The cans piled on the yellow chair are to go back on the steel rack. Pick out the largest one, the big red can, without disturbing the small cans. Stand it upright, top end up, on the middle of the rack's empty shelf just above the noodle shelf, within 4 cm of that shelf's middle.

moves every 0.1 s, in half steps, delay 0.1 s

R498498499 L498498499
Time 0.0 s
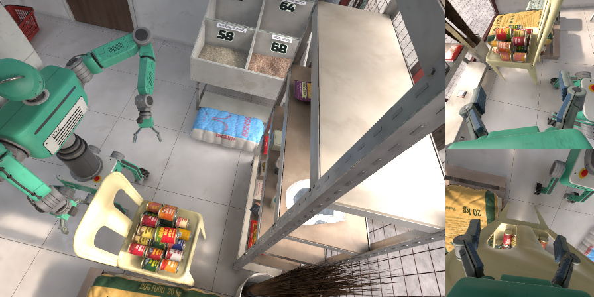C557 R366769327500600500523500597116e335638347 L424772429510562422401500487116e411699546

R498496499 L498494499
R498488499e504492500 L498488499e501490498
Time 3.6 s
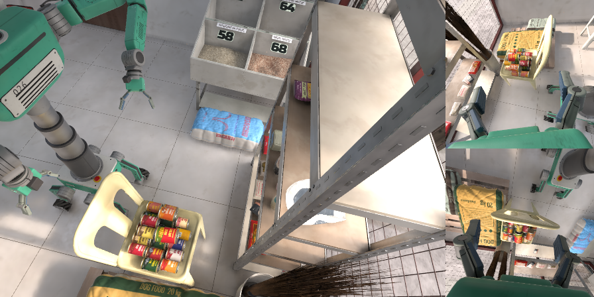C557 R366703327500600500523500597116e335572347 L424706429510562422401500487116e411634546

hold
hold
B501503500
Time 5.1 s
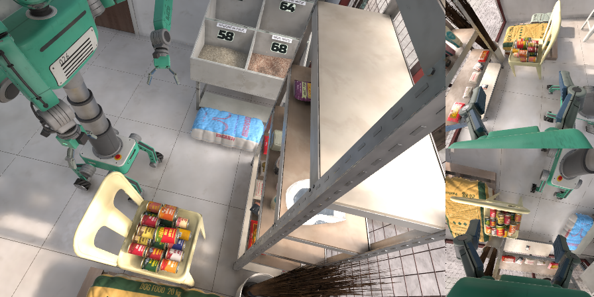C557 R388702370499600499524501597116e357572388 L448707472509562422401500488116e435634587

B512505500
B524510500
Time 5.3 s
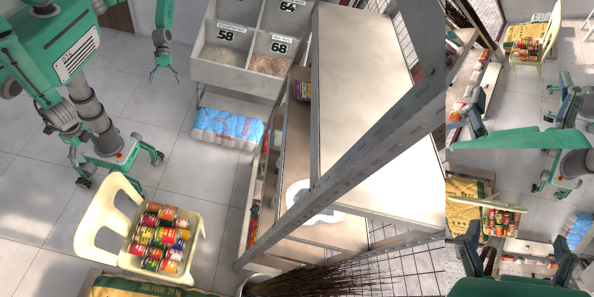C557 R389703371500600500524501597116e358573388 L448706472509562422401500488116e436634587

B538517499
B548523499
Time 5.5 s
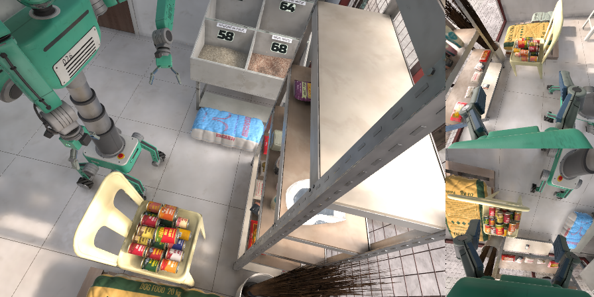C557 R392703368501600501524499597116e362573389 L451705470509562422401501488116e441634588

B555526499
B559526500
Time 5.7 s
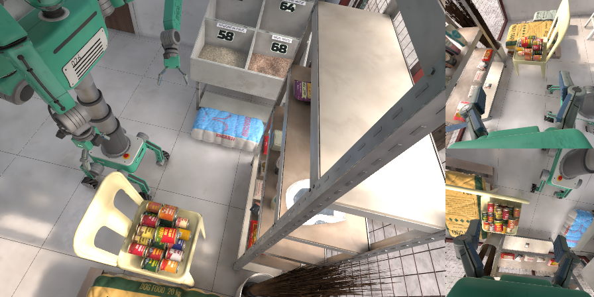C557 R406704371500600501524499597116e379572394 L466706472509562422401500488116e457634592

B560524500
B556522499
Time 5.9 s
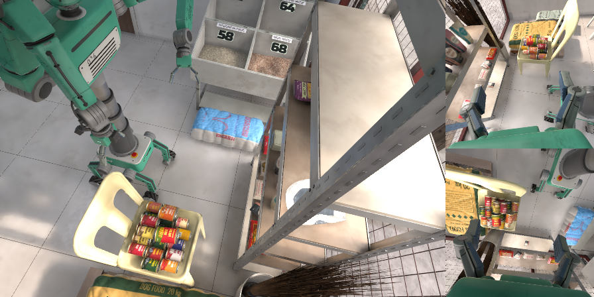C557 R416703375500600500524500597116e386572396 L476706476509562422401500488116e463634593

B549519499
B539515499
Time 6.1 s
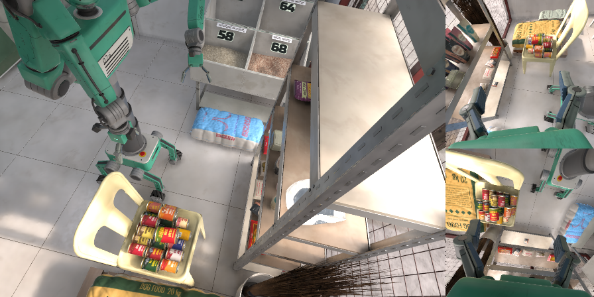C557 R432703377499600500525500597116e403572397 L492707478509562422401500489116e482634595

B527511500
B513506500
